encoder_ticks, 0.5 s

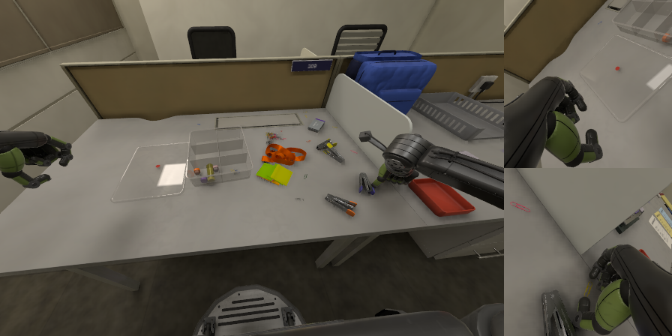R joints 76 82 -82 115 49 -92 100, 416 -478 -4, 0 -1 -100, 41 -91 1, 17, tips 17 24 107, 17 69 108, 6 43 74, -10 41 66, -22 40 59. L joints 100 91 -74 116 92 -78 16, 397 401 161, 0 0 -100, -98 18 0, 17, tips 17 -24 107, 17 -69 107, 7 -43 74, -10 -40 66, -22 -39 60. Torso joints 220. Base. Head -6 46. Camera 100 -8 441, 69 -7 -72, -10 -100 0
2909,2977,1117,3353,2600,1002,3187,17,17,24,107,17,69,108,6,43,74,-10,41,66,-22,40,59,3191,3088,1202,3365,3093,1161,2226,17,17,-24,107,17,-69,107,7,-43,74,-10,-40,66,-22,-39,60,220,0,0,2048,1983,2570

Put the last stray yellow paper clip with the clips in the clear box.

2905,2976,1115,3353,2598,1006,3191,10,17,29,107,17,64,108,6,43,75,-10,41,66,-21,40,59,3191,3088,1202,3365,3093,1161,2226,17,17,-24,107,17,-69,107,7,-43,73,-10,-40,66,-21,-39,60,220,0,0,2048,1984,2570
